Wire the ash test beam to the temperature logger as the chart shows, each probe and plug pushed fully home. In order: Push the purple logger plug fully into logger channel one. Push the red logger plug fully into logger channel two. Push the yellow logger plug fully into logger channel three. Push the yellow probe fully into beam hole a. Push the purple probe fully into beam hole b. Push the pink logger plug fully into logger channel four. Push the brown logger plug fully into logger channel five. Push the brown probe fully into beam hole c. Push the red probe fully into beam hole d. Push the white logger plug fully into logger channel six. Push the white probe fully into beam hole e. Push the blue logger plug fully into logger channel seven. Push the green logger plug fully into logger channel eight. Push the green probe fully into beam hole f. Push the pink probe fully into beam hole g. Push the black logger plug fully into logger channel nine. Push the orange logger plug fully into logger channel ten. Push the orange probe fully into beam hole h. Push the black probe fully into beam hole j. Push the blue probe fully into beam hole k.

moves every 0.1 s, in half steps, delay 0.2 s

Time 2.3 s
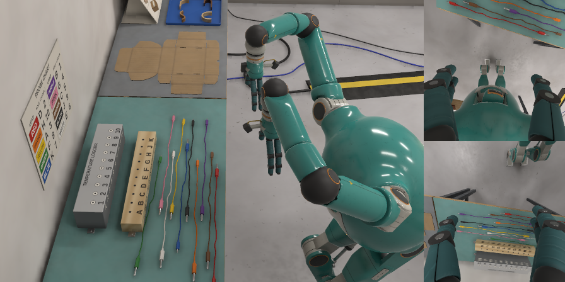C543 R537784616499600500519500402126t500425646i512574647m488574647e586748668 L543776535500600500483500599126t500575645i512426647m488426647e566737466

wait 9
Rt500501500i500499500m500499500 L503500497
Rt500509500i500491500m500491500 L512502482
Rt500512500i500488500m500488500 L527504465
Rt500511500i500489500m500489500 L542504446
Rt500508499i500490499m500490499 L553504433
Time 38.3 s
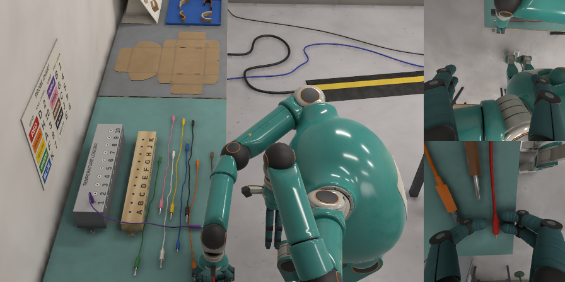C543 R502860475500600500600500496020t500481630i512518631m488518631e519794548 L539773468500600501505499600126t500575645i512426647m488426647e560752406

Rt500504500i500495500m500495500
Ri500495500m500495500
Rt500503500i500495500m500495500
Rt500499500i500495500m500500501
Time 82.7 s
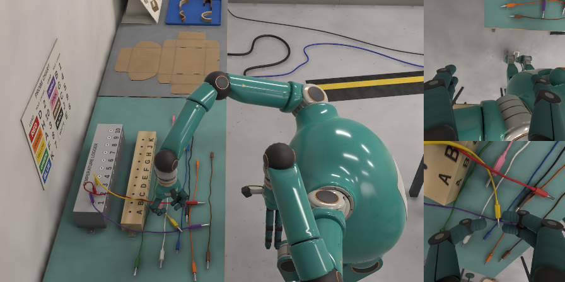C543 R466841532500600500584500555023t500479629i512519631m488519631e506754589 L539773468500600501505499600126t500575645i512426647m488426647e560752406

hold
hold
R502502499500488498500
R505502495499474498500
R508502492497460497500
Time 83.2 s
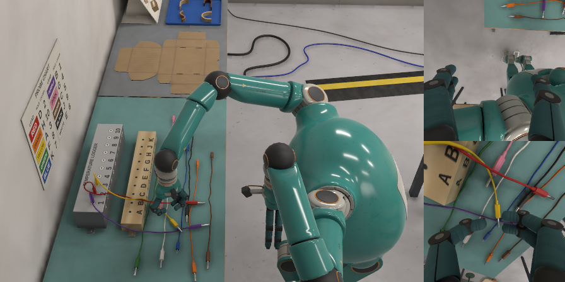C543 R466841532500600500583500556023t500479629i512519631m488519631e506754589 L539773468500600501505499600126t500575645i512426647m488426647e560752406

R509502490497448497500
R511504490497442497500
R511504488496438499500
R509504488496436499500
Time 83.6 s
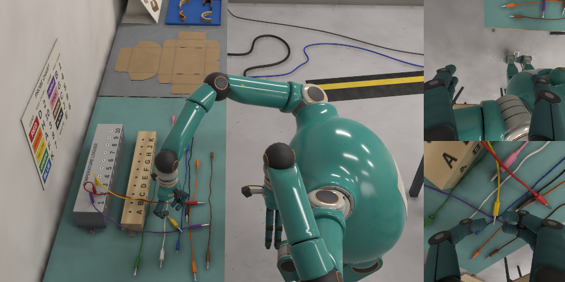C543 R468842530502600498560500580023t500479629i512519631m488519631e505757590 L540773468500600501505499600126t500575645i512426647m488426647e560752406

R509504490496436499500
R509502490496436501500
R511502488494436501500
R511504490494436501500e497510503
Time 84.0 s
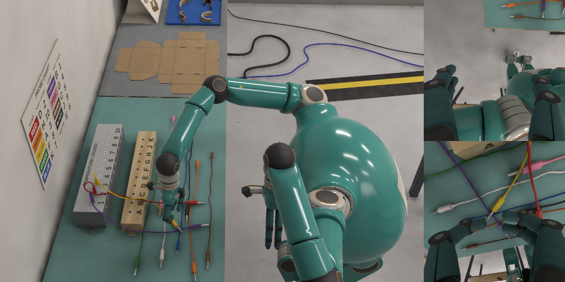C543 R470843528504600497517503599023t500479629i512519631m488519631e504761591 L539773468500600501505499600126t500575645i512426647m488426647e560752406

R511504490495436503500e498508501
R511504488495440503500e498510501
R511504488496446501500e498512501
R508502492496456501500e498506500
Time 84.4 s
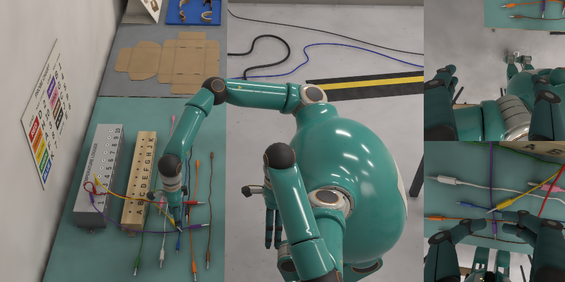C543 R472843525504600495469506595023t500479629i512519631m488519631e503763591 L539773468500600501505499600126t500575645i512426647m488426647e560752406

R506502493496468501500
R503500497498482501500
R500500498
hold
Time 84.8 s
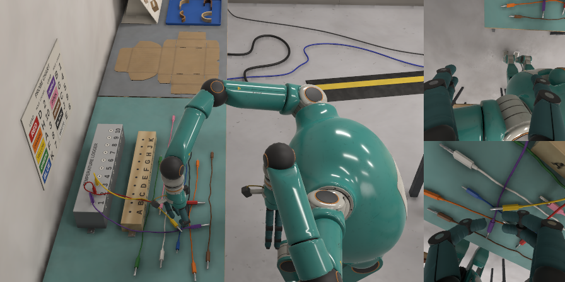C543 R474844523505600493443509581023t500479629i512519631m488519631e503764592 L539773468500600501505499600126t500575645i512426647m488426647e560752406

hold
hold
R502522500
R502544500500498500500
R502556500
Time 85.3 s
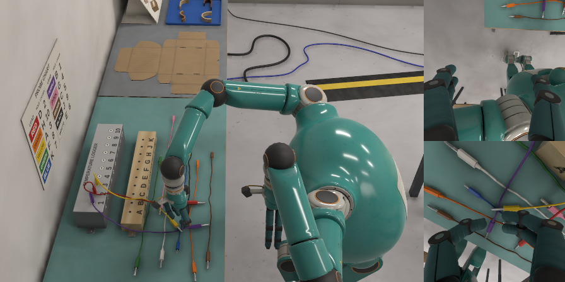C543 R474844523505600493442508581023t500479629i512519631m488519631e503765591 L540773468500600501505499600126t500575645i512426647m488426647e560752406

R499554498500498500500
R496544499
R492526498
R481512495
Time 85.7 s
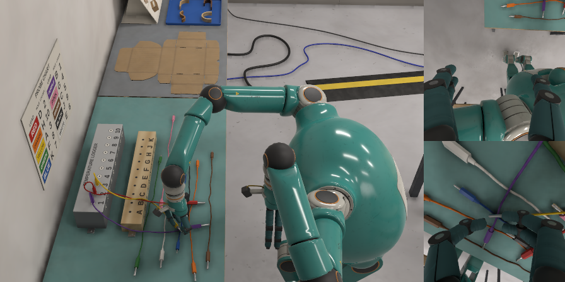C543 R474856523505600493441509580023t500479629i512519631m488519631e502772590 L539773468500600501505499600126t500575645i512426647m488426647e560752406

R469504491
R475498494
R488492499
R497486503
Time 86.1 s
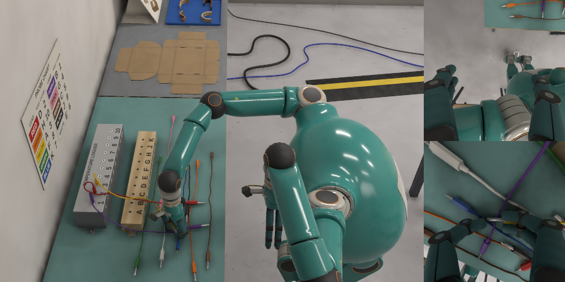C543 R469858522505600493441509580023t500479629i512519631m488519630e502775587 L540773468500600501505499600126t500575645i512426647m488426647e560752406

R500480502
R500476500500504500500
R500474500500512500500
R500472502502526500500
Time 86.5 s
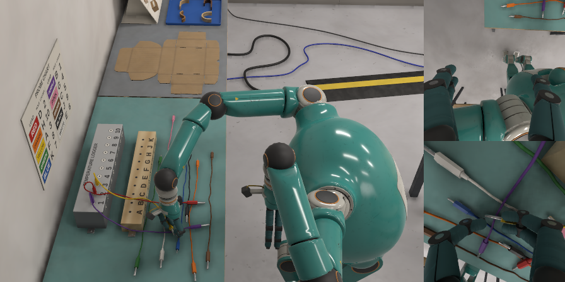C543 R468855522505600493441509580023t500479629i512519631m488519631e502773587 L540773468500600501505499600126t500575645i512426647m488426647e560752406

R500472502504540501500
R497476505506552499500
R494480509504560499500e505472497
R491486512504566499500
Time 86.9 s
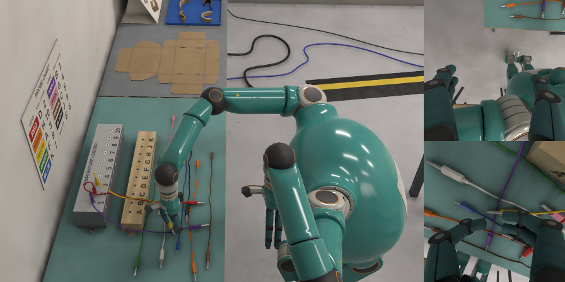C543 R468849523503600494461507592023t500479629i512519631m488519631e503768588 L539773468500600501505499600126t500575645i512426647m488426647e560752406

R488490514504568499500
R488494514504568501500 L500500500
R488492514504566501500
R488492516504566501500
